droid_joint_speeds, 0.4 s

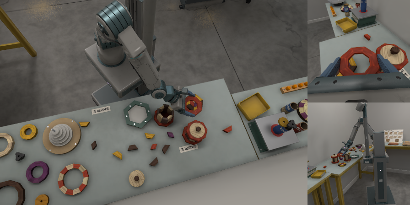R joints -70 28 24 127 120 30 18, -68 525 139, -56 60 -57, 71 70 4, 99. Torso joints 544. Base. Camera 363 646 1097, -28 -24 -93, -77 63 6

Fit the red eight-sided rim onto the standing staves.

[0.60, -0.29, -0.12, 0.32, -0.79, 0.38, 0.38, 0.23, 0.000, 0.000, 0.000, 0.000]
